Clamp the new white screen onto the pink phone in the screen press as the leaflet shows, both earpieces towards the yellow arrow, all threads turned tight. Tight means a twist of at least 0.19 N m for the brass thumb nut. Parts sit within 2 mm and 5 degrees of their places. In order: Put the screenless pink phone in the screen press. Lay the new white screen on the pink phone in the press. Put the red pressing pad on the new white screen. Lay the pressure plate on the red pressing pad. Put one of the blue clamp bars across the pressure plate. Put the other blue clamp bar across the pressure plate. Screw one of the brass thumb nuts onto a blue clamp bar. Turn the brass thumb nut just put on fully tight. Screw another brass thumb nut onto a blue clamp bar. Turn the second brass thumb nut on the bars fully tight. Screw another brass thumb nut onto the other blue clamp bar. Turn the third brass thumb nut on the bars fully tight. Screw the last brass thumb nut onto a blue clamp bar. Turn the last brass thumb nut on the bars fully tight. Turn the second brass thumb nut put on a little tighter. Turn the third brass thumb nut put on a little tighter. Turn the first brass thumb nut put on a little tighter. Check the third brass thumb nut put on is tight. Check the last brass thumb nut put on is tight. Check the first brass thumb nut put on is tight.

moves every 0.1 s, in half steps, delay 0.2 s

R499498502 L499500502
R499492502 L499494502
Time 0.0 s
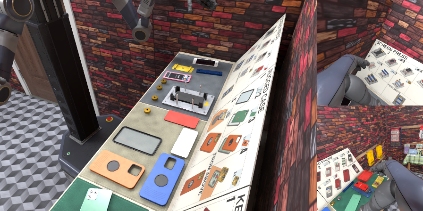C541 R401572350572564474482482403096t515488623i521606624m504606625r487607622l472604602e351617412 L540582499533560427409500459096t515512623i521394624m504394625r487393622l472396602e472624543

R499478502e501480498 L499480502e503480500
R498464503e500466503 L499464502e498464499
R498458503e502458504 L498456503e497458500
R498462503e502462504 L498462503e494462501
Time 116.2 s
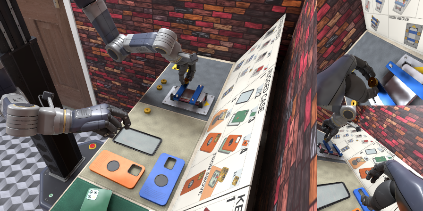C541 R466620366550585515581447525038t515520625i524573625m506573625r490540566l479539559e373622400 L522638452500600500435500424022t515473625i524436626m507436626r490460566l479461560e452617482

Lt502478492i498511496m499510495r500500497l501500497
Lt502482494i498508497m499508496r500500497
L499498502500522500500t502485495m500506497r500500497l501500497
L499498502500566500500i499507498m500506498r500500497e459518535
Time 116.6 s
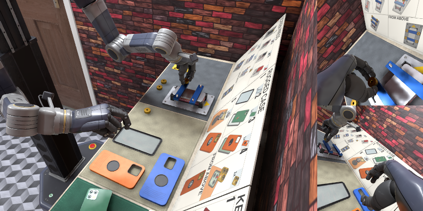C541 R466620366550585515581447525038t515520625i524573625m506573625r490540566l479539559e373622400 L522639452500600500435500424018t514471624i524438625m506438625r490460563l479461557e452617482

L499498502498596499500t501484495r500500497l500500497
L499498502498604499500t501483495i499508498m500506498r500500497
L499498502500606500500l500500498
L498498499500606500500t500484495r500499497l500499498
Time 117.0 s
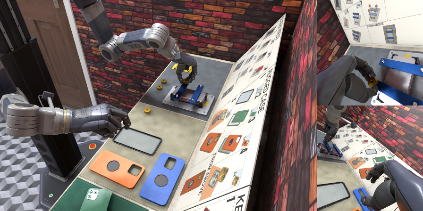C541 R466620367550585515581447525038t515520625i524573625m506573625r490540566l479539559e373623400 L522639452499600500403499476018t516471624i524437625m506438625r490461560l479461554e440621489

L498498499498606499500i499509497
L498498499498606499500
L500498500498606499500t500485495i499508497r499499499l500499499e544484538
L497498500498606499500
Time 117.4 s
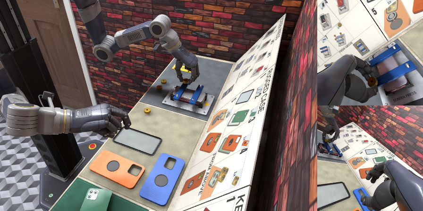C541 R466620366550585515581447525038t515520625i524573625m506573625r490540566l479539559e373623400 L522639452499600500415499553018t516470624i524438625m506438625r491460557l479460552e437621493

L497498500500606500500m500505498r500499499l500499499
L497498500500606500500m500506498r500498499l500499499
L497498500500606500500t500484495
L497498500500606500500i498509497m500507497
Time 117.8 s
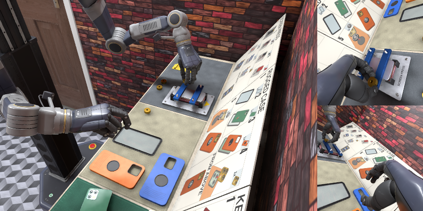C541 R466620366550585515581447525038t515520625i524573625m506573625r490540566l479539559e373623400 L522639452500600500478500598018t516470624i524437625m506438625r490459556l478459551e452615502

L497498500499606502500
L497498500502606501500t499484495
L497498500502606501500
L497498500500606500500
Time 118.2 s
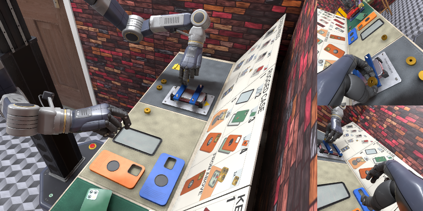C541 R466620366550585515581447525038t515520625i524573625m506573625r490540566l479539559e373623400 L522639452500600500555500583018t515470624i524437625m506438625r490457556l478458551e472601502

L497496500500582500500e551446465
L497496500500538500500t501483495m500508497
hold
hold
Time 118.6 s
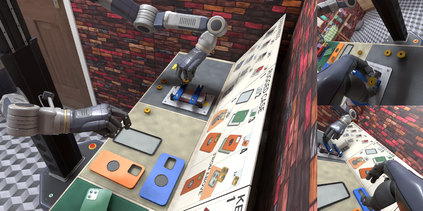C541 R466620366550585515581447525038t515520625i524573625m506573625r490540566l479539559e373623400 L522639452500600500591500541018t515470624i524437625m506437625r490457556l478458551e483591495

L497498500501456498500t500487496i499507498m500506498
L497498500501412498500t500496499i500502499m500502499
L497498500500396500500t500501500i500499500m500499500
L497498500500394500500t501502500i500498500m500498500
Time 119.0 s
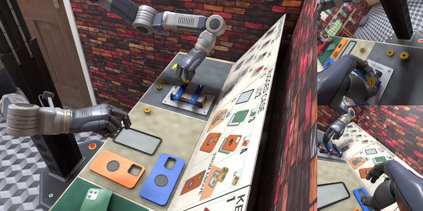C541 R466620366550585515581447525038t515520625i524573625m506573625r490540566l479539559e373623400 L522639452500600501574499567019t514471624i524437625m506437625r490457556l478458551e477597500

L498498499500394500500t501503500i500496500m500497500e416562519
L498498499500394500500t501504500i500496500m500497500
L498498499500396500500t501505500i500494500m500494500r500500503l500501504
L497498500498396499500r500501504l500501503
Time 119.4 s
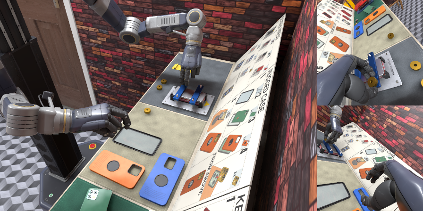C541 R466620367550585515581447525038t515520625i524573625m506573625r490540566l479539559e373622400 L522639452500600501503499600025t514474624i524434625m506433625r490457556l478458551e459610504

L497498500500394500500r500502507l501502506
L498500499500394500500r500501504l500500503
L498500499501396498500r500499504l500500503
L497500498503396500500r500500502l500500502
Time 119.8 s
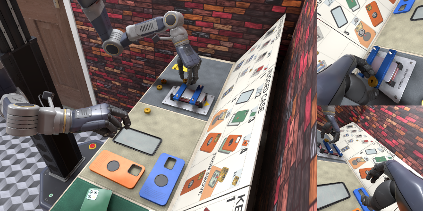C541 R466620366550585515581447525038t515520625i524573625m506573625r490540566l479539559e373622400 L522639452499600499430500572034t515477624i524429625m507428625r490459562l478460556e441620496

L497500498502396501500r500500502
L498500499500396500500
L498500499502396501500r500501501l501500501e544492489
L498500499502394501500r500501501
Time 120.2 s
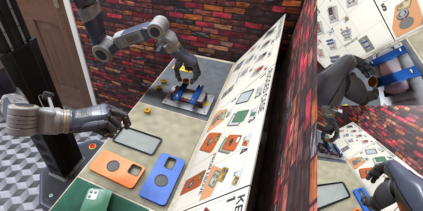C541 R466620366550585515581447525038t515520625i524573625m506573625r490540566l479539559e373622400 L522638452500600499400500501034t515478624i524429625m507428625r490459564l478460558e436622490

L500500500503394500500
L498500499503402500500r500500501l500501501
L497498498503438502500
hold
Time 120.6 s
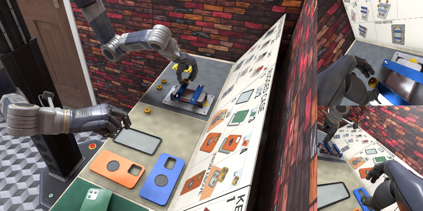C541 R466620366550585515581447525038t515520625i524573625m506573625r490540566l479539559e373623400 L522639452501600499428500430034t515478624i524429625m507428625r490460566l479461559e450618485

hold
L497498500500500500500
hold
L498500499
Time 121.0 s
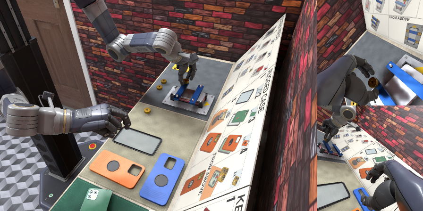C541 R466620366550585515581447525038t515520625i524573625m506573625r490540566l479539559e373622400 L522638452500600500435500424034t515478624i524429625m507428625r490460566l479461560e453617483

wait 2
Lt500493500i500507500m500509500
Lt500497500i499501500m500502500
Lt501486497i499506499m499507498r500500498l500499498
Lt500497500i500504500m500505500r499500500l500499500
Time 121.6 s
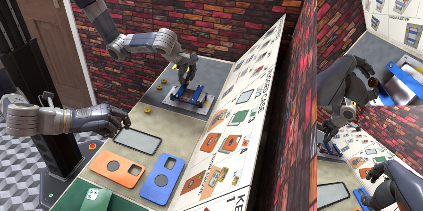C541 R466620366550585515581447525038t515520625i524573625m506573625r490540566l479539559e373623400 L522639452500600500435500424025t515474624i524433625m507433625r490460566l479461560e453617483

Lt500503500i500503500m500504500r500500501
Lt500504501i500502501m500503501r500500501l500500501
Lt500495499i499502500m500502499
Lt502480495i499508498m500508497r500500497l501500498
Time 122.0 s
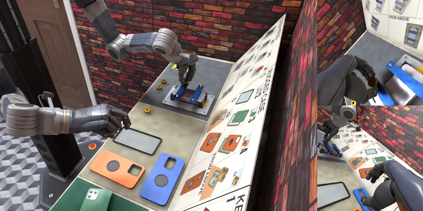C541 R466620366550585515581447525038t515520625i524573625m506573625r490540566l479539559e373623400 L522638452500600500435500424023t515474624i524436625m506437625r490460566l478460560e453617483

Lt503468488i498514494m499513493
Lt503469488i498514494m499514493r500500497l501500497
L499498502500524500500t503473490i498513495m499514494r500500497
L499498502500566500500t502482495i499509498m500510497r500500497l501500498e458516536
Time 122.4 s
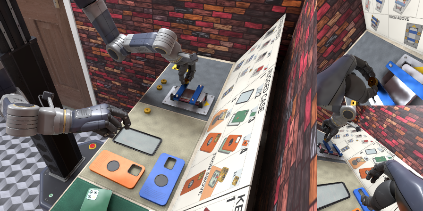C541 R466620366550585515581447525038t515520625i524573625m506573625r490540566l479539559e373623400 L522639452500600500435500424017t515470624i523438624m506438624r490460564l479460557e453617483

L499498502500596500500t502483495i499508498m500509497r500500497l500500498
L499498502500604500500m500508497r500500497l500500498
L498500499500606500500t500482494l500500498
L498500499498606499500r500499497l500499498
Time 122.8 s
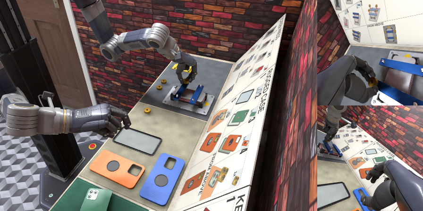C541 R466620367550585515581447525038t515520625i524573625m506573625r490540566l479539559e373622400 L522639452499600500403499476017t517471624i524437625m506439625r490460560l479460555e441621490

L498500499498606499500l500499498
L498498499498606499500t499483495l500499498
L497498500498606499500e543484540
L497500500498606499500t499484496i499508498m500507497r499499499l500499499
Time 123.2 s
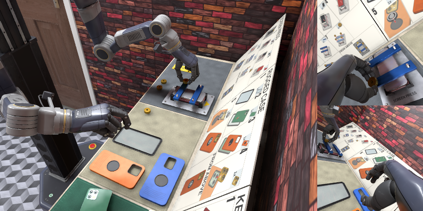C541 R466620366550585515581447525038t515520625i524573625m506573625r490540566l479539559e373622400 L522639452499600500415499553017t516470624i523437625m506439625r490459557l478459552e437621493

L497500500500606500500
L497498500500606500500i499507498l500499499
L497500500500606500500t499485495r500499499
L497500500500606500500t499486496
